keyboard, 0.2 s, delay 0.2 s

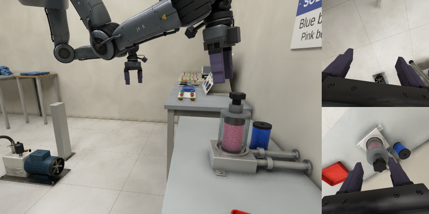R 165 51 484, 18 98 -3, 59 -8 80, 56. L -166 155 1130, 4 100 -4, -63 -1 -78, 94. Base. Camera 297, 0 27 96, 100 0 0

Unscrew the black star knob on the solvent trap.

R> d5 f2 s3 i1 e7 j1
